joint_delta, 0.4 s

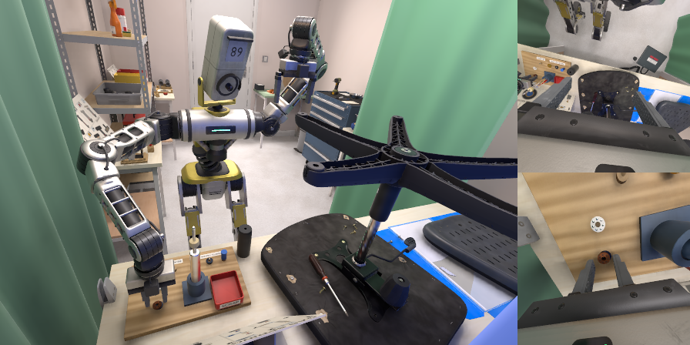R joints 92 37 -119 70 -78 65 -150, 537 -273 49, 0 0 -100, 1 100 0, 33. L joints -3 142 51 96 -27 111 -134, 261 211 533, 0 0 -100, 0 100 0, 110. Torso joints 374. Base. Camera 1002 -207 707, -80 35 -49, 35 93 9

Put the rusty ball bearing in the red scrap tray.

R480492501483496486495500 B500500500
